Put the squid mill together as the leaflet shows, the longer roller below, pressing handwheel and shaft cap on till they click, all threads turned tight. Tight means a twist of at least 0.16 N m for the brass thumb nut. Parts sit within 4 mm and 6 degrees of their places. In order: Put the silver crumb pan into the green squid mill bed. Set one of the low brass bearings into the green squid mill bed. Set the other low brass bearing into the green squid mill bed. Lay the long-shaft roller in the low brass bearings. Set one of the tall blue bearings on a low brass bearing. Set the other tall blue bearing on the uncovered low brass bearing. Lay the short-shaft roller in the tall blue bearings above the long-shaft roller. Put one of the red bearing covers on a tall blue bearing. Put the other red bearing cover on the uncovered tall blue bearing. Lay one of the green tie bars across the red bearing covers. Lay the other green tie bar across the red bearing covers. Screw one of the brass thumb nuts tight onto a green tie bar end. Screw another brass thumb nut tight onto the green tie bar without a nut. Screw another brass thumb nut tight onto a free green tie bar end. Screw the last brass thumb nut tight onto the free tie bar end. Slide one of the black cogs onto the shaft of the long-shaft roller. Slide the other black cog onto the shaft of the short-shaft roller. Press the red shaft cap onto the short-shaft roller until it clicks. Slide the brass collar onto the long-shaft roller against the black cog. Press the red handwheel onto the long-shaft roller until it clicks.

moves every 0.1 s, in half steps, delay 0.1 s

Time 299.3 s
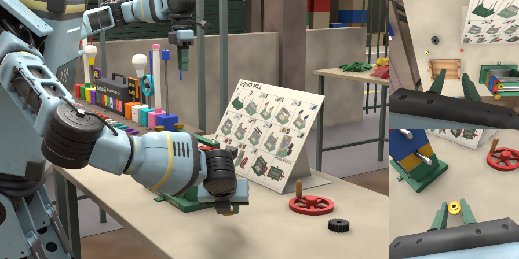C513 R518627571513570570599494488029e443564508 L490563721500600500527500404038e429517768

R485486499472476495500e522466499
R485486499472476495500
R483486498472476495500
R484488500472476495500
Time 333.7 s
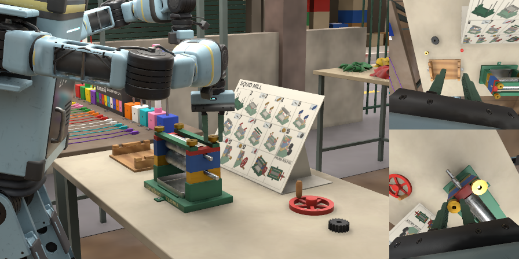C513 R512596614501600500400501498028e476542546 L490563721500600500527500404038e429517768

hold
R502500500500500500500
R502500500500492500500
R500500500500456500500
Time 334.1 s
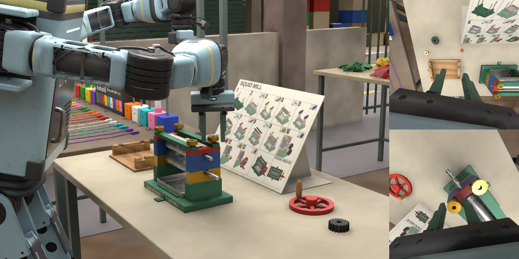C513 R512596614501600500400501498039e476542546 L490563721500600500527500404038e429517768

R500500500498418500500
R500500500498400500500
R500500500500396500500
R500500500500396500500
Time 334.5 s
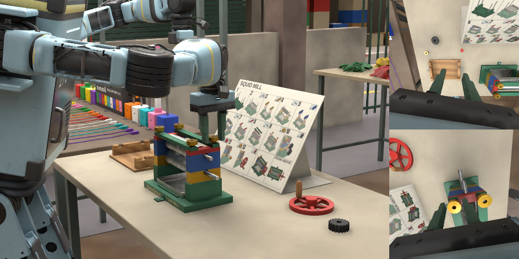C513 R512596614501600500419501441039e476541546 L490563721500600500527500404038e429517768

R500500500500396500500
R500500500498394500500e502486500
R500500500498394500500
R500498500500396500500
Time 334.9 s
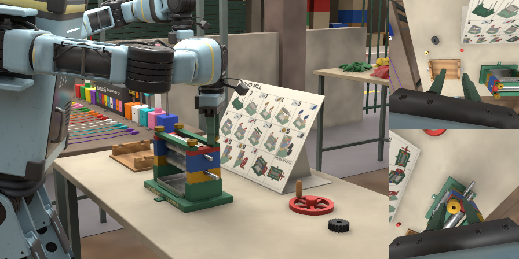C513 R512596614501600500485500401039e476539546 L490563721500600500527500404038e429517768

R500500500500396500500
R500500500500396500500
R500500500500396500500
R500500500498396500500
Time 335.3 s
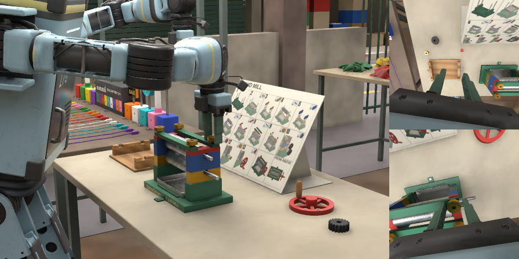C513 R512596614501600500559499419039e476538546 L490562721500600500527500404038e429517768

R500500500498394500500
R500500500500394500500
R500500500500396500500
R500500500500396500500
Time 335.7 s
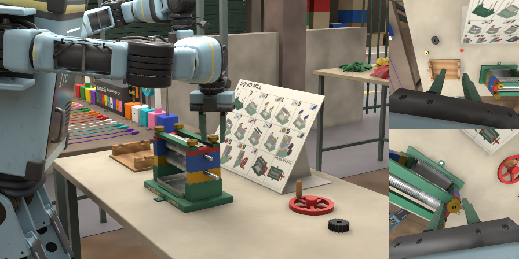C513 R512596614501600500599499485039e476537546 L490563721500600500527500404038e429517768

R500500500500396500500
R500500500498396500500
R500500500498394500500e500488502
R500500500498394500500
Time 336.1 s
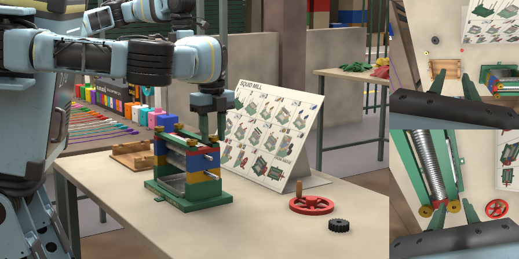C513 R512596614501600500581499559039e477536546 L490563721500600500527500404038e429517768

R500500500500396500500
R500502500500396500500
R500500500498396500500
R500498500498396500500
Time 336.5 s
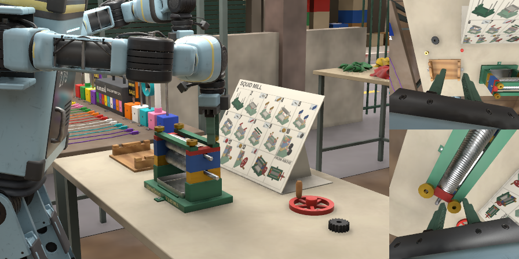C513 R512596614502600500515500599039e477534546 L490563721500600500527500404038e429517768

R500500500498396500500
R500500500500396500500
R500500500500402500500
R500500500500438500500
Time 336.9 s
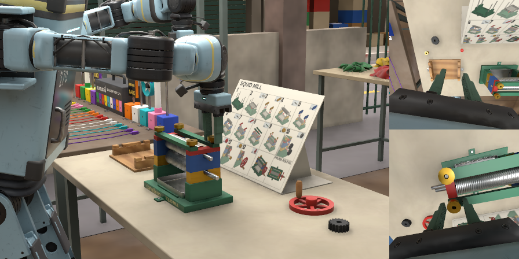C513 R512596614502600500442501581039e477534546 L490563721500600500527500404038e429517768

R500500500
hold
R500500500498500500461
hold
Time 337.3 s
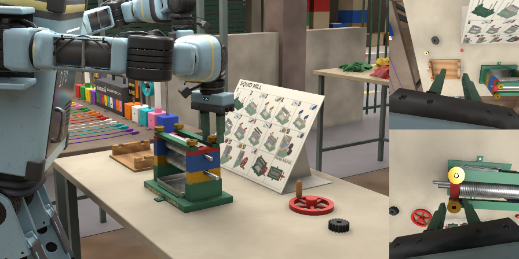C513 R512596614502600500428501569038e477534546 L490563721500600500527500404038e429517768

R500500500500500500500
hold
R500500500500508500500
R500500500500544500500
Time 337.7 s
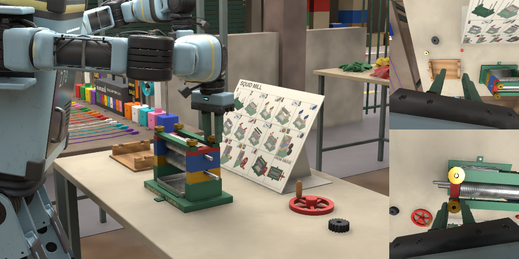C513 R512596614502600500428501570027e477534546 L490563721500600500527500404038e429517768

R500500500502582500500
R500500500502600500500
R500500500502604500500e500498498
R500500500502606500500
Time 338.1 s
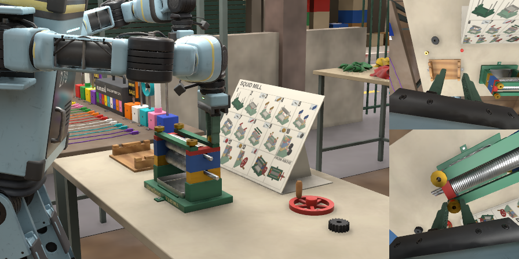C513 R512596614501600499480501598027e477534546 L490563721500600500527500404038e429517768

R500500500502606500500
R500500500501604498500
R500500500501604498500
R500500500501604498500
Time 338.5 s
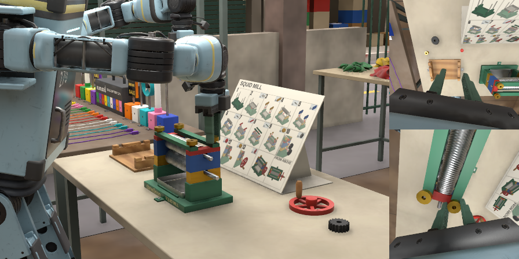C513 R512596614501600499556500583027e477534546 L490563721500600500527500404038e429517768

R500500500501604498500
R500500500501606498500
R500500500501606498500
R500500500501604498500
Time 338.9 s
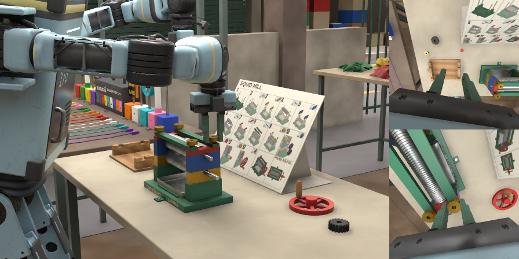C513 R512596614500600499598500519027e477536546 L490563721500600500527500404038e429517768

R500500500501604498500e499498494
R500500500501604496500
R500500500501606496500
R500500500501606498500
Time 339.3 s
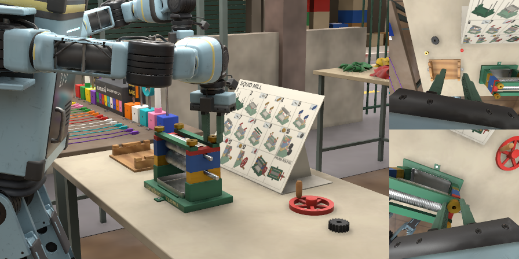C513 R512596614501600500583499445027e477536546 L490563721500600500527500404038e429517768

R500500500500604498500
R500500500500604498500
R500500500500606498500
R500500500500606498500
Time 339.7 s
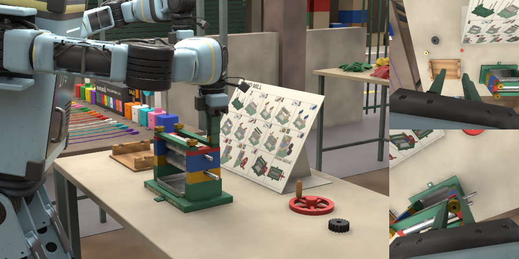C513 R512596614501600500520500402027e476538546 L490562721500600500527500404038e429517768

R500500500501604498500
R500500500501604498500
R500500500500604500500
R500500500502604500500
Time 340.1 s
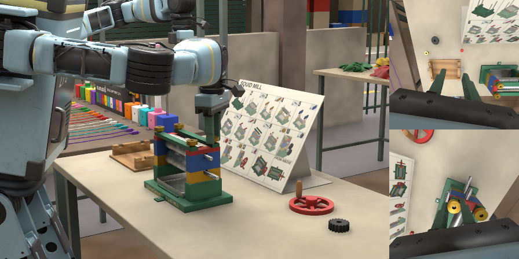C513 R512596614501600500444500417027e476540546 L490563721500600500527500404038e429517768

R500500500501606498500e500502498
R500500500502606500500
R500500500502598500500
R500500500501562498500
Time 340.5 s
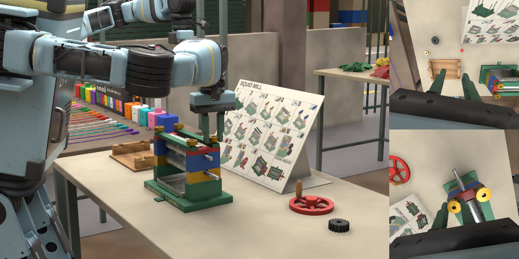C513 R512596614501600500402501480027e476541546 L490563721500600500527500404038e429517768

hold
hold
hold
R500500500500500500512
hold
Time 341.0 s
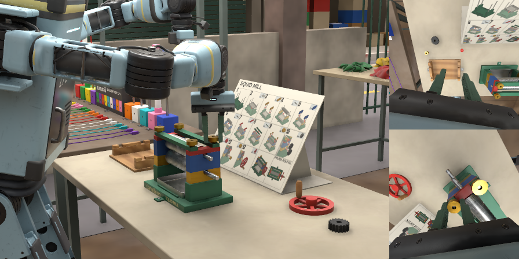C513 R512596614501600500400501498027e476542546 L490563721500600500527500404038e429517768

hold
R500500500501500498500
R500500500501476498500
R502500500500434500500
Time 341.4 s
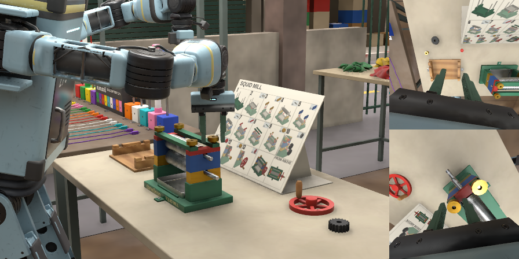C513 R512596614501600500400501498039e476542546 L490563721500600500527500404038e429517768

R502500500498406500500
R500500500498398500500
R498500500500396500500
R500500500500394500500
